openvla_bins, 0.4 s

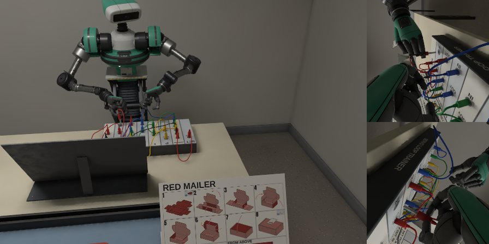R -346 -32 1730, 13 72 -68, 99 -7 11, 2, tips 18 33 107, 18 57 108, 7 45 63, -10 43 56, -22 42 51. L -183 -64 1732, -4 94 -35, 100 3 -4, 15, tips 17 -26 107, 17 -68 108, 6 -44 74, -10 -41 66, -22 -39 60. Base. Camera 924, 0 -88 -48

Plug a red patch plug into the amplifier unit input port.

128 136 131 125 123 138 0 128 128 128 128 128 128 128 128 128 128 128 128 128 128 128 128 128 128 128 128 128 39 128 128 128 128 128 128 128 128 128 128 128 128 128 128 128 128 128 128
